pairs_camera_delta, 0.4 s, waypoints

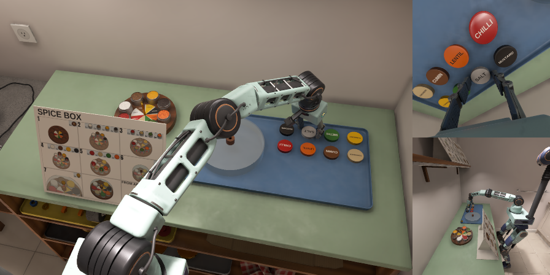R 364 -31 1283, 26 41 88, -76 -48 45, 60. Base. Camera 1043, -6 -61 -79

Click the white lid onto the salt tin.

position x=+0 y=+1 z=+0 grip=-40 | base forward=+0 left=+0 turn_left=+0.0
